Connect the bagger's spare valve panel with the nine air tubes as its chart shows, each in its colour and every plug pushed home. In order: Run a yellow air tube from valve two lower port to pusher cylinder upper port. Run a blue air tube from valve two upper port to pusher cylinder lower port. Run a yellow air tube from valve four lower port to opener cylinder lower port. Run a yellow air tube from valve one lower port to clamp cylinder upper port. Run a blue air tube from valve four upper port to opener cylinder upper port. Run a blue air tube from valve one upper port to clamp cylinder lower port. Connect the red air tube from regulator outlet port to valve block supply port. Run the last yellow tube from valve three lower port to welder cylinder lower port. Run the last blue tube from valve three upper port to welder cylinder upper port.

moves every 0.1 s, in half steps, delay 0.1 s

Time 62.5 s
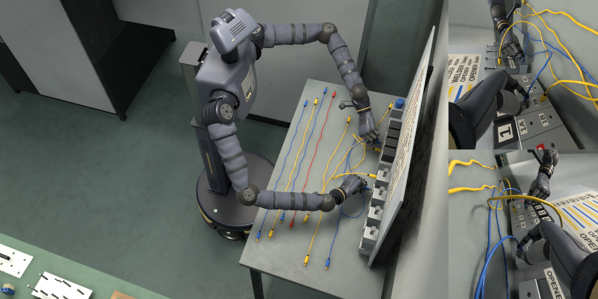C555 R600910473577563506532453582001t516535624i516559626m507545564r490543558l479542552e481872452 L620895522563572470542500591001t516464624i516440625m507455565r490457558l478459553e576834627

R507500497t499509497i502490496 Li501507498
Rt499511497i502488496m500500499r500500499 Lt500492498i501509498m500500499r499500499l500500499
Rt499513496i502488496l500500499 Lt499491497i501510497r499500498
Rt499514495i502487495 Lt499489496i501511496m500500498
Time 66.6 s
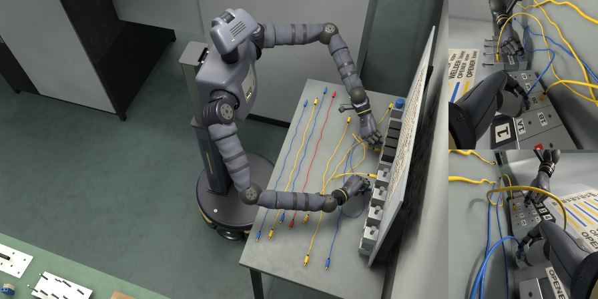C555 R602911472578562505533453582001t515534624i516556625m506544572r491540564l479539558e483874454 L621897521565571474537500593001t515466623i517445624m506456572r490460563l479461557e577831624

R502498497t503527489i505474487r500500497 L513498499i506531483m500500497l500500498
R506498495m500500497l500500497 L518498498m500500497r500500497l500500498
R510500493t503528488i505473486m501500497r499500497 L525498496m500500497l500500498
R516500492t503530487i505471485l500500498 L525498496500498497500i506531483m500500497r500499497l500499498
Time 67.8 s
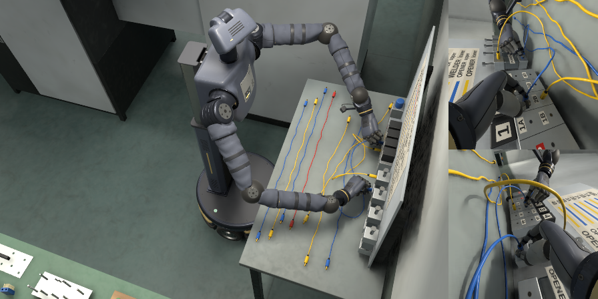C555 R604911472578563506532453582001t517535624i517556626m506544563r490542557l478541552e485874455 L623896520565571474537500593001t517465623i517444625m506455563r490458556l478458551e577829622

R503498502t500499500i500501500 L503498502t500501500i500499500
R503500502t500498500i500503500 L502500501t500502500i500498500
R499500502t500498499i500504499 Lt500504499i500498499
R496496502t500495500i500508500m500500502r500500502l500499502 L497498500t499505500i500495499m500500502r500500502l501500501
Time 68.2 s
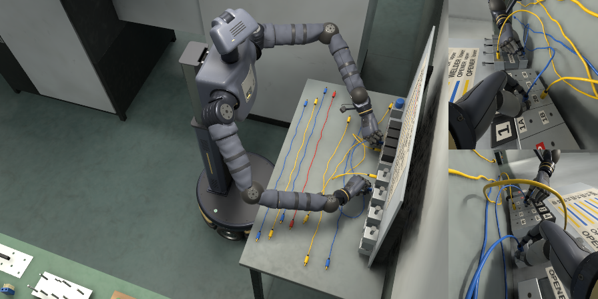C555 R604911472578563505533453582005t517531625i516558626m507544564r490542557l478541552e484874454 L623897520566571474536500593004t517468623i516440625m506456564r490459557l478459552e577830624

R490490497496500502500t499495499i499506500m500499505r500499504l500499504 L488490503t499503501i500494500r500500504l500500503
R478482489489502505500m500499504l500499503 L474476509500498500500i499495500m500500507l501501503
R462472480481504509500t498500500m500498505r500499506l501499505e461448448 L461462517500492500500t499500501i499498501m500500505r500500506l501503504
R449462476475506511500t499502500m500499504 L450450526500486500500m500500503l501502503
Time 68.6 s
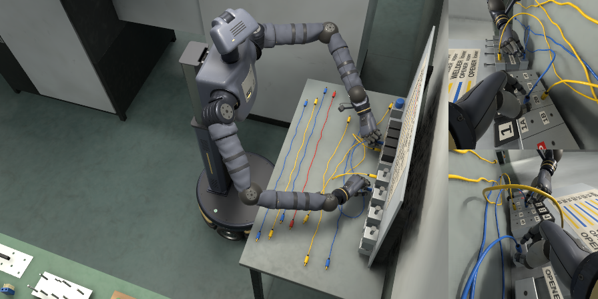C555 R601909470576565500535459584013t516526624i515565625m507543568r490541561l478540555e479868448 L619893522566571475535500594011t516471624i516434625m506457568r490459561l478460555e576832629

R440460470475510511500r500500504l501500504 L450452533500480500500i500501500m500500502r500500504
R440466467479516512500m500500502 L460464535500474500500m500500502l500500502
R444474468484518513500m500501502r500500501 L472478532500474500500m500500502
R460484474490516507500r500500501 L484490523500480500500m500500502
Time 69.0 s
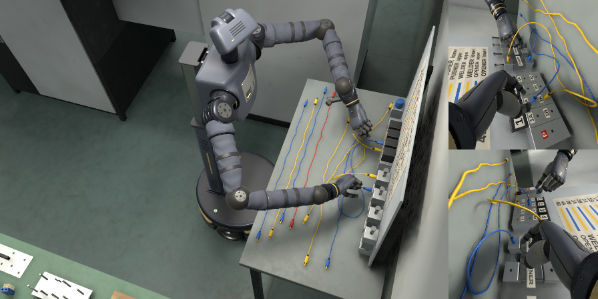C555 R588901463569569481546478586010t515528624i515565625m507542572r490540565l479539559e469847436 L609884529570571486519500598011t515471624i515435625m506457571r490459566l479462558e574837638

R475494480497514505500 L491498516500486500500m500500502l500499501
R480498483499512504500m499501502 L493500513500488500500m500500502
R479496488500510503500e489468492 L495500511500488500500
R479496492500510503500e478494497 L493498513502490501500
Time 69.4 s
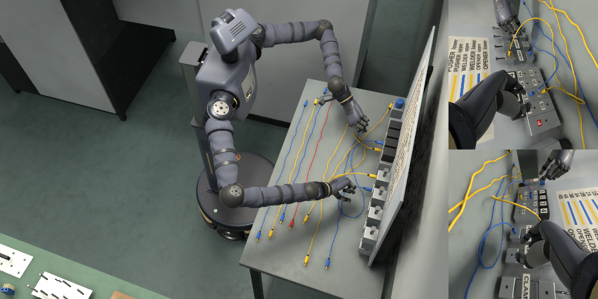C555 R582899457565571472555482582011t515528624i515565625m506543574r490540566l479539560e467837433 L607883533571571494508501600011t515471624i515435625m506457573r490459566l478461559e573839639

R477496488498512503500 L491498513500488500500
R467496474498520503500 L490500520500480500500e499504504
R455496460499530504500 L489500529501472498500
R449494454499534504500 L488500533501468498500
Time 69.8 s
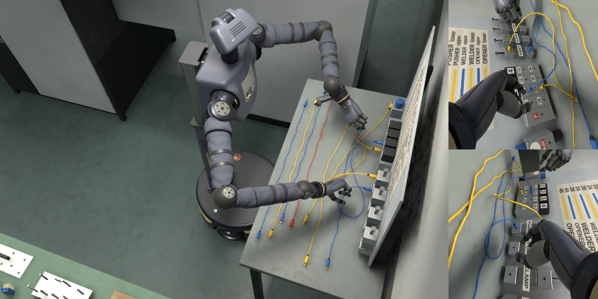C555 R575898453559572463566484574011t515528624i515565625m506544574r490540566l479539560e457843434 L606883537571571503495500600011t515471624i515435625m506457574r490459566l478461559e573840639

R452494454498536503500 L486502534500466500500
R454496455497536505500 L488506533500466500500
R454498455497536505500 L492508531500466500500
R456498454497536505500 L494510530502466501500
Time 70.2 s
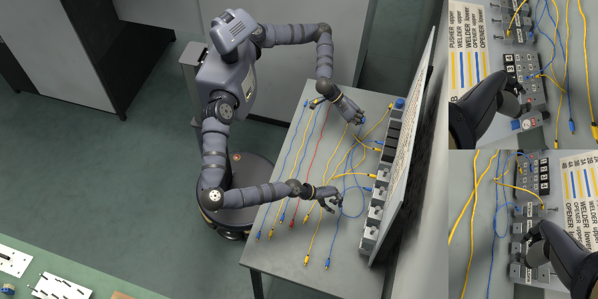C555 R563897442544573448583488554011t515528624i515565625m506544574r490540566l479539560e447844434 L603884546568571521470501595011t515471624i515435625m506457574r490459566l478461559e572844638

R459500454498536503500 L495510531503466500500
R459500454499536504500 L495512531501466498500
R461502455498536506500 L496514529500466500500e501510481
R464502454497536505500 L498516530500466500500
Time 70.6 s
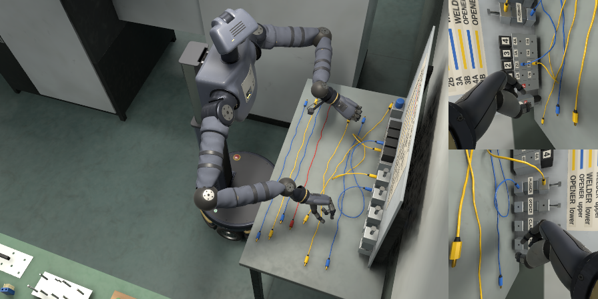C555 R554897431526573437595491529011t515528624i515565625m506544574r490540566l479539560e443842434 L601886553560571538446501584011t515471624i515435625m506457574r490459566l478461559e572847634

R464502454497536505500 L499518529500466500500
R465504453498536506500 L499522529502466501500
R466508454498536506500 L501526530503466500500
R468514455498536506500 L501532526501466498500
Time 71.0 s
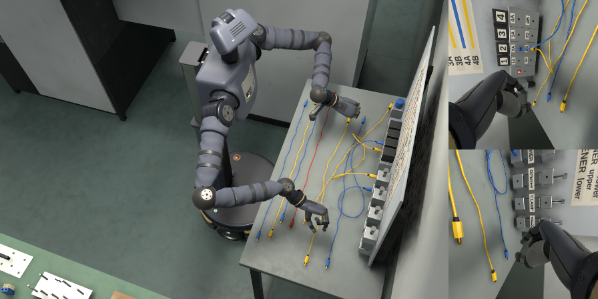C555 R545898420505573432600495502011t515528624i515565625m506544574r490540566l479539560e443842434 L600891560548571552426500567011t515471624i515435625m506457574r490459566l478461559e572852631

R469520454497534505500 L504540525500468500500
R474526457498530503500 L505546523500472500500
R479530460499526504500e516514502 L505550521500476500500e491522489
R484532467499524504500 L506550516500480500500
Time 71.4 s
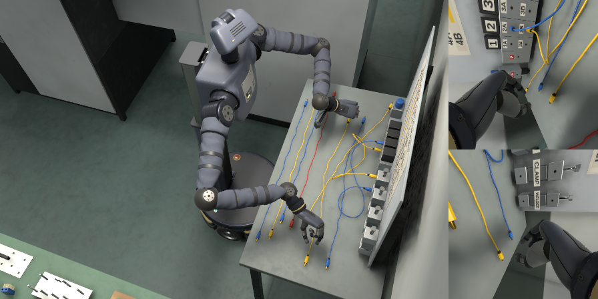C555 R538903410486572432597498477011t515528624i515565625m506544574r490540566l479539560e445846435 L601900566534571562413500549011t515471624i515435625m506457574r490459566l478461559e570857628

R488532472498520503500 L505546513500484500500
R491530479498514503500 L503538510500488500500
R494524484499510502500 L503528507500492500500
R497514490 L502516504500496500500
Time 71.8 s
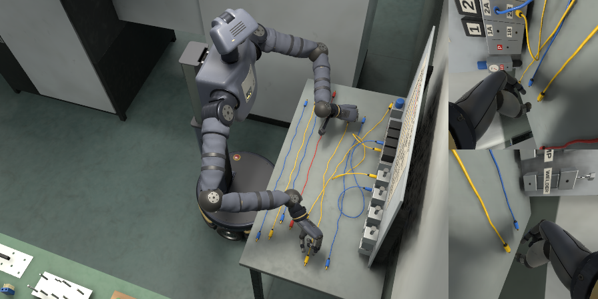C555 R535909404475571434593500464011t515528624i515565625m506544574r490540566l479539560e449850436 L601909569527571565408500538011t515471624i515435625m506457574r490459566l478461559e568862626

R498504499500502500500
hold
hold
R500500500
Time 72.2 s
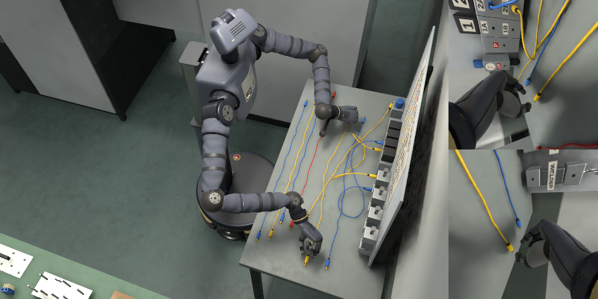C555 R535911404473571434593500463011t515528624i515565625m506544574r490540566l479539560e449850436 L602911569526571566407500537011t515471624i515435625m506457574r490459566l478461559e567862626

Le489520502
Le472548505
L498500499e462562502
Le457562499
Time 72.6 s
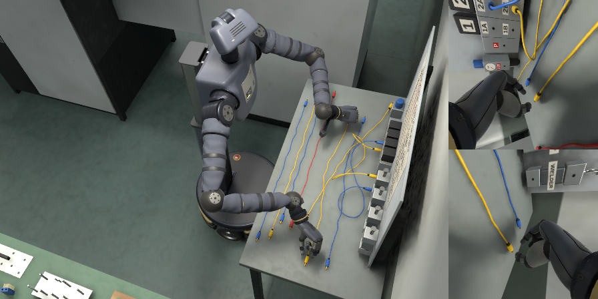C555 R535911404474571434593500463011t515528624i515565625m506544574r490540566l479539560e449850436 L601911569526571565407500537011t515471624i515435625m506457574r490459566l478461559e562870627

Le453560496
Le449560493
Le445558488
Le444554482
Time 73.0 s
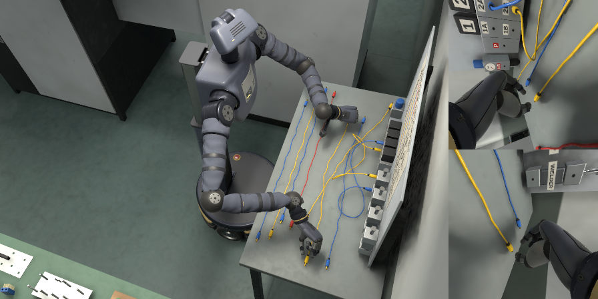C555 R535911404474571434593500463011t515528624i515565625m506544574r490540566l479539560e449850436 L602911569526571565407500537011t515471624i515435625m506457574r490459566l478461559e551884625

Le442550478
Le438548473
Le434544468
Le438538466
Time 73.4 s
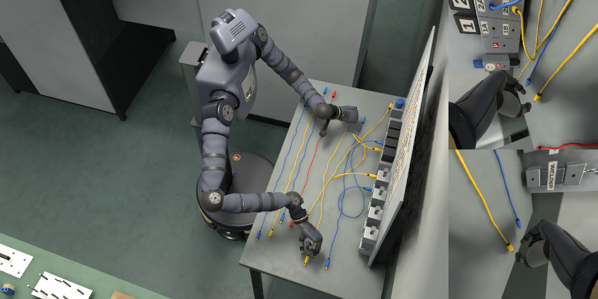C555 R535911404474571434593500463011t515528624i515565625m506544574r490540566l479539560e449850436 L602911569526571565407500537011t515471624i515435625m506457574r490459566l478461559e538894619

L499500502e462522478
Le486506492
R500498500
hold
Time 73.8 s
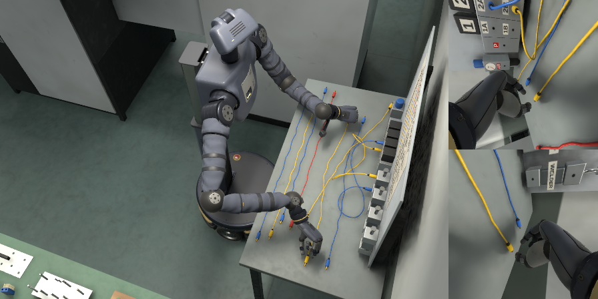C555 R535911404474571434593500463011t515528624i515565625m506544574r490540566l479539560e449850436 L601911569526571566407500537011t515471624i515435625m506457574r490459566l478461559e533897616

hold
R498516499 L500518500
R498532499 L500534500
R500536500 L500536500
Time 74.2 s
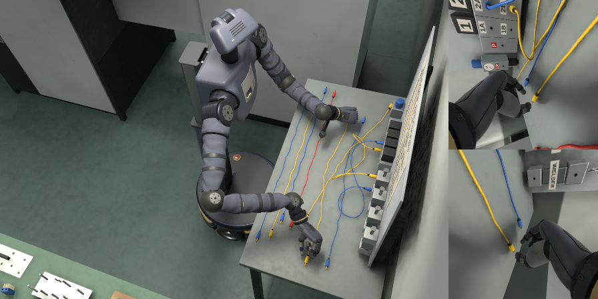C555 R534914403473571434593500463011t515528624i515565625m506544574r490540566l479539560e449852437 L601915569526571566407500537011t515471624i515435625m506457574r490459566l478461559e531898616

R500528500 L500528500500502500500
R500520500 L500520500
R498514499 L500514500
L499508502
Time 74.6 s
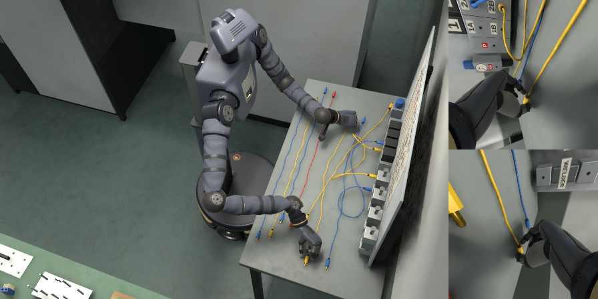C555 R534919403474571434593500463011t515528624i515565625m506544574r490540566l479539560e450854437 L602919569527571566407500538011t515471624i515435625m506457574r490459566l478461559e530898617

hold
Lt501501500
Rt500500501 L500504500
Rt500503501i500496500 Lt501496500i500504500
Rt500504500i500495500
Rt501506500i501494500 Li501505500
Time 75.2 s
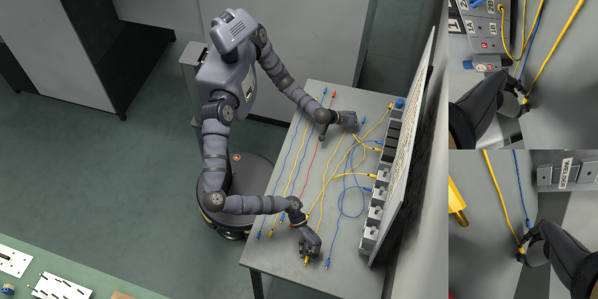C555 R534919403474571434593500463010t514529625i515565626m506544574r490540566l479539560e450854437 L602919569527571565407501538009t514470624i515435626m506457574r490459566l478461559e530898617

Rt501506500i501493500 Lt501495500i501506500
R500504500t500505500i501493500 Li501506500
R500504500t500505500i501492500 Lt501496500i501507500
Rt500504499i501494498 Lt500495500i501508499
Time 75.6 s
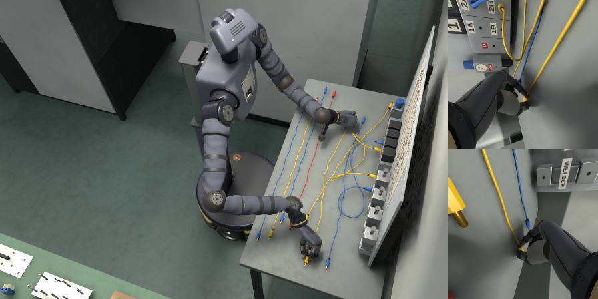C555 R535919403474570434593500463002t515534625i515560627m506544575r490540566l479539560e450854437 L602919569527571565408501538003t515465625i515438626m506457574r490459566l478461559e530898617

Rt501509497i502489496m500500498r500500498l500500498 Lt500498499i501506498
Rt502515494i503484493m501500497r500500497 Lt501492497i502511496m500500499r500500499l501500499
Rt502515494l501500497 Lt502487495i503516494m500500497r500500497l501500497
Rt502516495i503483494m500500497r500500497 Lt502485495i503517494
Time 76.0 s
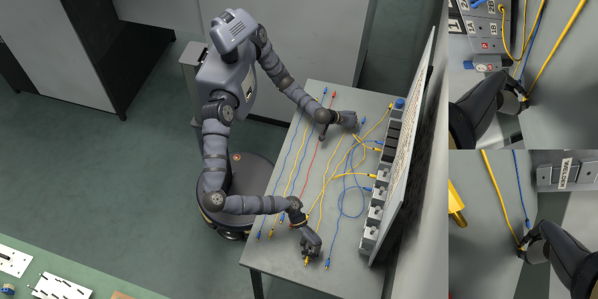C555 R535919403474570434593500463001t515536624i516559626m506544573r490540564l478539558e450854437 L602919569528571565408501538001t515464624i515440626m506457573r490459565l479461559e530898617

Rt502515495m500500497r500500497l501501497 Lm500500497r500500497l501500497
Rm500500497 Lm500500497r500500497l501500498
Rm500500497r500500497l500500498 Lm500500497l500500498
Rm500500497l500500498 Lm500500497r500500497l500500498
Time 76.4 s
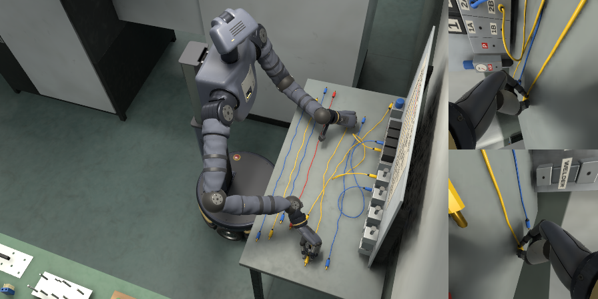C555 R535919403474570434593500463001t515536624i516559626m507544569r490540560l479540555e450854437 L602919569528571565408501538000t515464624i515440626m507456569r491460561l479461555e530898617

R499500502m500500497r500501497l500500498 L499502502
R499498502 L499498502m500500497r499500497l500499498
R500496500t502513496i503485495m500500497r500501498l500501498
Rt501508498i501489497m500500497r500501498 Lt501491497i502511496m500500497r500499498l500499498
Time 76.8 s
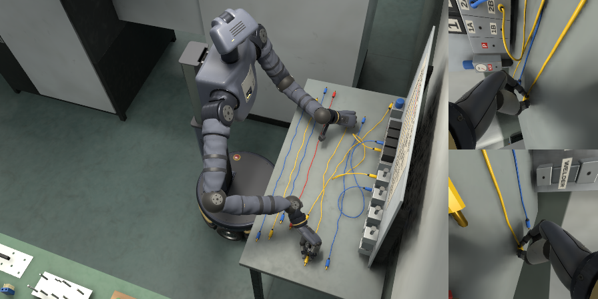C555 R534919403474571434593500463001t515536624i516559626m507544566r490541558l478540552e450854437 L602919569527571565407500538000t515464624i516441626m507456566r490460558l479460553e530898617

Rt501507498i501491497m500501498r500501499l500501499 Lt500494498i501508498l500499499
Lm500499499r500498499
Rm500500501r500501501l500500501 Lt501493498i501507498
R500494500500498500500t501509498 L500494500r499499501l500500501
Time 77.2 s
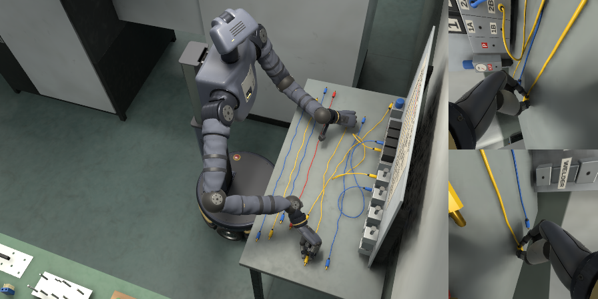C555 R534918403474571434593500463002t515534625i516558626m507545564r490542557l478541552e450854437 L602919569527571565407500538002t515465624i516441626m507456564r490458557l478459552e530898617

R500472503500496500500 L498472499500502500500
R503450507498494499500 L497448493500506500500
R507440517498482499500 L494432484500518500500
R515442528500470500500 L491426474500528500500
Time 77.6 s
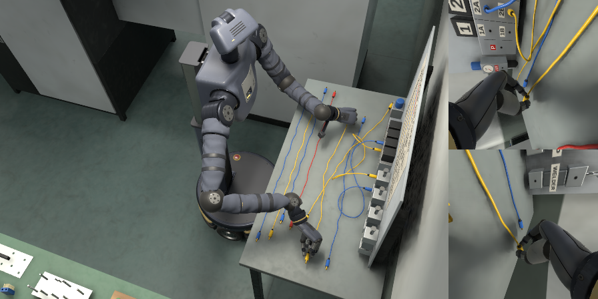C555 R536909405479570432595500470002t515534625i516558626m507544565r490542558l478541552e447848436 L601909567531571563410500544002t515465624i516441626m507455564r490458558l478459553e532897617

R517450534500464500500 L490432469500534500500
R520460537500464500500 L491442464501536498500e524488507
R524470539500464500500t501509497i501492498l501500500 L489454460501538498500e524488507
R527478544500462500500 L490462456500538500500
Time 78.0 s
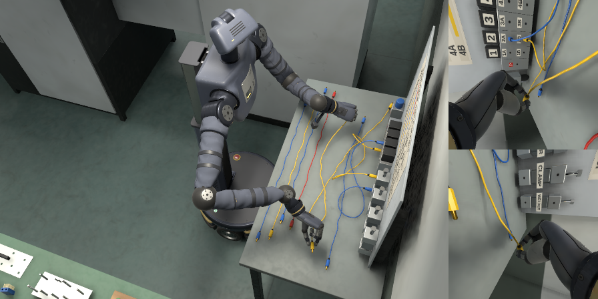C555 R541900413498570429600500497002t515535625i516559626m507544565r490542558l478541552e442841434 L600896559548570553426500567002t515465624i516441626m507455564r490458558l478459553e537895618

R528484547500462500500 L489470453499538502500
R531488546500462500500t501510497i502490497 L490478451500536500500t501492498i501508498m500500501
R531492546501462498500t500508498i501491497 L492484450500536500500t501491497i501509497m499500500r500500499
R532496548500462497500t501509497i502490497 L491488447500538500500t501492498i501508498
